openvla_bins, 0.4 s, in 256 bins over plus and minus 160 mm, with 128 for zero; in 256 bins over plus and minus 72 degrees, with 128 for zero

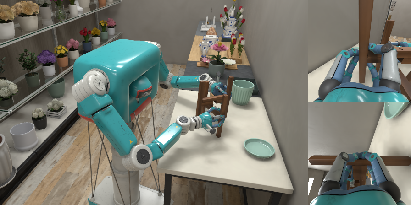R 330 72 1208, 94 -15 31, -26 30 92, 25, tips 0 -7 121, 7 0 123, 0 32 122, -31 0 123. L 384 -28 1292, 37 46 -81, -64 -50 -58, 25, tips 0 31 122, 7 0 122, 0 -7 122, -31 0 122. Base. Camera 763, 1 -88 -48

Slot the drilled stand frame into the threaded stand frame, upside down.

128 128 128 128 128 128 20 128 128 128 128 128 129 128 128 128 128 128 128 128 134 132 128 128 129 21 128 128 128 128 128 129 128 128 129 128 129 129 128 128 128
